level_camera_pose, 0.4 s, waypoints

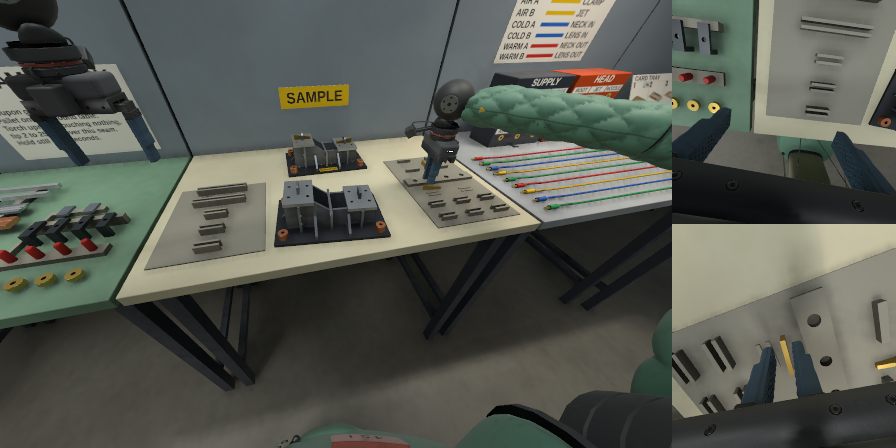R 280 346 593, 0 100 0, -10 0 99, 19. L -387 175 374, 0 100 0, 99 0 11, 110. Camera 388, 0 67 74, 100 0 0
R570587398500600500490500599019 L403544343500600500599500511110

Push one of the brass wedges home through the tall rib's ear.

R570592398500600500490500600019
